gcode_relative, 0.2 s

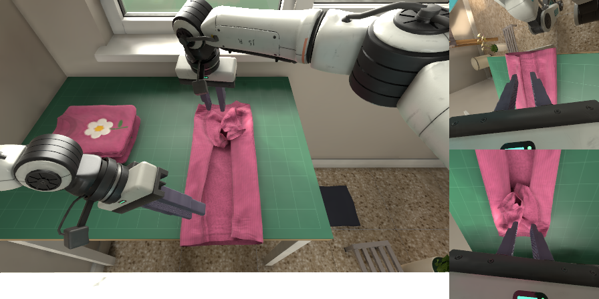R 589 25 875, 25 -10 -96, 18 98 -5, 29. L 290 67 855, 0 -64 -77, 0 77 -64, 30. Base. Head 0 55. Camera 142 0 1294, 57 0 -82, 0 -100 0

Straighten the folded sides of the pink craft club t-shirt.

T1 G91 G1 X-12.4 Y-0.4 Z0.1
M100 (base) 12.5 0.0 0.0
